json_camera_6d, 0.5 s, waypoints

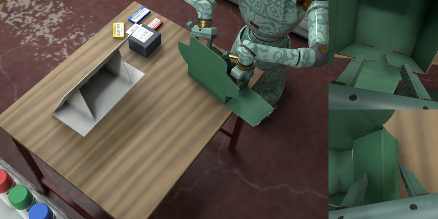R 174 -259 1813, -5 94 35, -75 -26 60, 60. L 326 -114 1715, -1 55 83, 72 -58 39, 67. Base. Camera 1459, 1 -55 -84
{"right": {"position": [0.174, -0.259, 1.813], "rotation": [-0.657, 0.233, -0.717, -0.752, -0.264, 0.604], "gripper": 0.060}, "left": {"position": [0.326, -0.114, 1.715], "rotation": [-0.696, -0.602, 0.392, 0.718, -0.577, 0.388], "gripper": 0.067}, "base": [0.000, 0.000, 0.000]}

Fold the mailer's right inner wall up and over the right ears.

{"right": {"position": [0.192, -0.232, 1.817], "rotation": [-0.649, 0.233, -0.724, -0.717, -0.506, 0.480], "gripper": 0.060}, "left": {"position": [0.326, -0.108, 1.723], "rotation": [-0.697, -0.602, 0.391, 0.717, -0.582, 0.383], "gripper": 0.068}, "base": [0.000, 0.000, 0.000]}
